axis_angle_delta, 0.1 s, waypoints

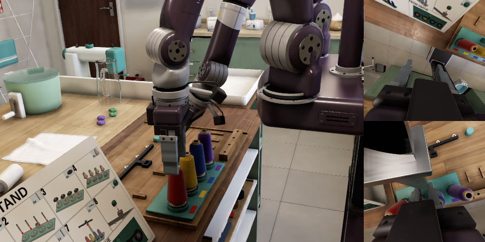R 382 77 173, 51 -2 -86, -13 -99 -5, 21. L 246 412 281, 0 -1 -100, 18 -98 1, 62. Base. Camera -40 1059 650, 35 -86 -38, -93 -36 -4

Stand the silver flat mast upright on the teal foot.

right position: -0.7 0.3 0.1; rotation: -0.34 -0.66 0.66 7.5; gripper: 0.0
left position: 0.0 0.0 0.0; rotation: 0.64 0.00 -0.76 0.3
base: 0.0 0.0 0.0
